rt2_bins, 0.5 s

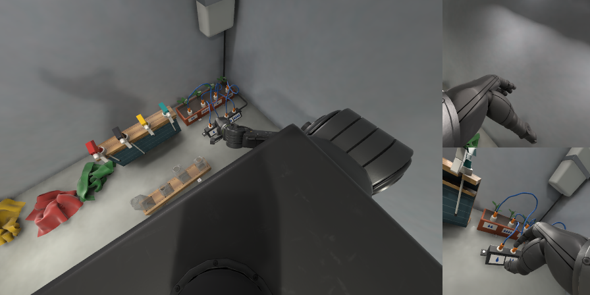R 422 -223 168, 28 11 -95, 90 -37 22, 19, tips 12 18 105, 13 61 105, 5 37 62, -9 34 55, -18 33 50. L 435 281 710, 77 -56 -31, -60 -80 -3, 81, tips 13 10 103, 18 -89 104, 3 -89 105, -11 -90 102, -24 -88 86. Base. Head -34 66. Camera 101 -33 782, 34 -23 -91, -56 -83 0

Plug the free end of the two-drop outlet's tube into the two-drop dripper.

1 128 128 128 128 128 128 197 128 128 128 128 128 128 128 128 128 128 128 128 128 128 128 128 128 128 128 128 128 0 128 128 128 128 128 128 128 128 128 128 128 128 128 128 128 128 128 128 128 128
